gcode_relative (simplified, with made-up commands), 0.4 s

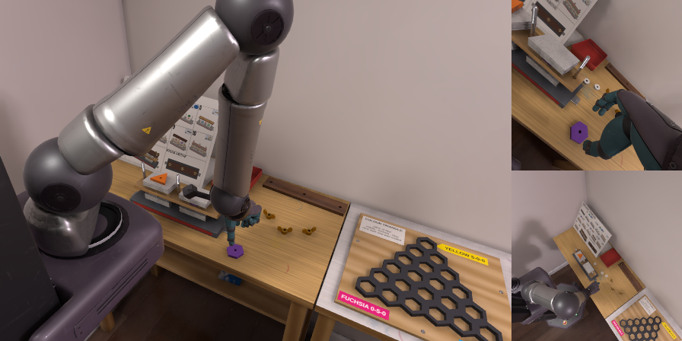R 372 -135 77, 1 1 -100, 99 14 1, 55, tips 14 12 125, 24 82 125, 6 82 126, -10 40 66, -21 40 59. Base. Camera -204 -398 700, 77 30 -56, 41 -91 8

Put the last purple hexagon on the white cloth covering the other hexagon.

G91 G1 X0.3 Y0.5 Z-10.5 A0.0 B0.0 C0.0 S55.6
